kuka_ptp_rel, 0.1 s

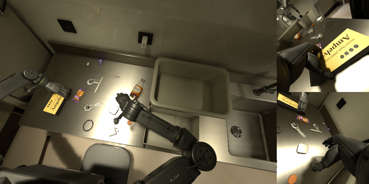R joints 81 59 -82 130 66 -62 36, 443 -119 971, 0 0 -100, 77 64 0, 77, tips 13 -6 104, 17 84 106, 4 84 105, -10 85 102, -23 84 88. L joints 75 59 -95 76 127 -72 -93, 479 310 834, -7 -1 -100, 14 99 -2, 77, tips 13 6 104, 17 -84 105, 3 -84 106, -11 -83 103, -24 -87 86. Torso joints 701. Base. Camera 249 -210 1666, 38 2 -92, 16 -99 5

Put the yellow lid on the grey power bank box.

R: GRIP(77.6)
L: PTP_REL {A1 -0.22, A2 -0.14, A3 0.04, A4 -0.21, A5 -0.01, A6 0.10, A7 -0.16}
L: GRIP(62.2)
